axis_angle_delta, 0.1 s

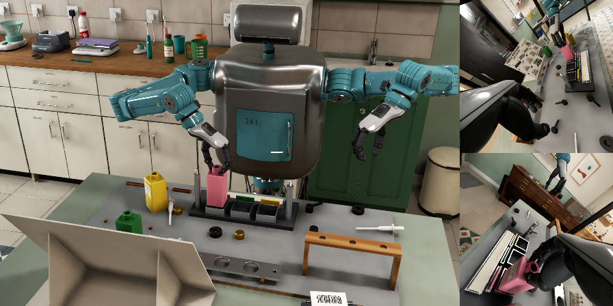R 485 -76 172, -2 2 -100, 27 96 1, 19, tips 15 31 123, 24 64 125, 6 64 124. L 465 329 254, 0 0 -100, -70 71 0, 34, tips 15 -22 124, 23 -71 125, 6 -71 125. Base. Camera 1622 247 834, -86 -21 -46, -24 97 0

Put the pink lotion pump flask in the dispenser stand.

right position: 0.0 -0.1 -0.5; rotation: 0.99 -0.10 -0.08 0.2; gripper: 0.4; thumb: 0.1 1.4 -0.5; index: -0.1 -0.8 -0.2; middle: -0.1 -0.7 -0.3
left position: 0.0 0.0 0.0; gripper: 3.3; thumb: 0.0 0.0 0.0; index: 0.0 0.0 0.0; middle: 0.0 0.0 0.0
